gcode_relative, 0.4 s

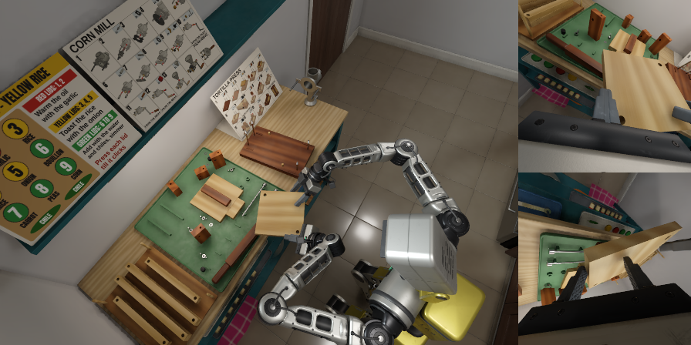R 530 -12 182, 19 65 -74, -77 56 30, 66. L 442 138 177, 75 26 -61, 42 -90 13, 0. Base. Camera 220 383 1279, 40 -30 -87, -72 -69 -9

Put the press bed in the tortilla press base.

T1 G91 G1 X-0.2 Y0.4 Z-0.1 A0.0 B0.0 C0.0 S62.4
T2 G91 G1 X-0.5 Y1.3 Z-0.2
M100 (base) 16.3 0.1 -3.3
